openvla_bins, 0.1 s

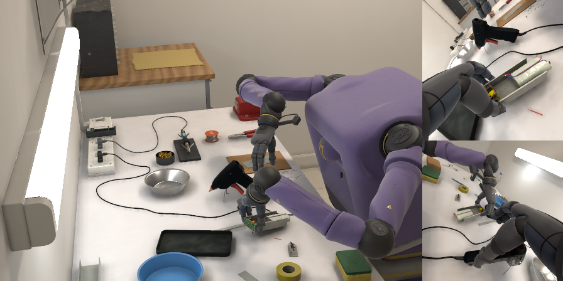R 164 71 1737, 2 99 14, -52 13 -84, 83, tips 17 -9 105, 26 89 107, 7 89 107. L 118 226 1602, 8 91 40, 51 31 -80, 45, tips 17 -10 106, 26 -71 106, 7 -71 106. Camera 883, -4 -92 -39

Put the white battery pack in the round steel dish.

133 136 114 125 142 131 254 128 128 128 128 128 128 128 128 128 128 128 128 128 128 128 94 128 128 128 128 128 128 128 128 128
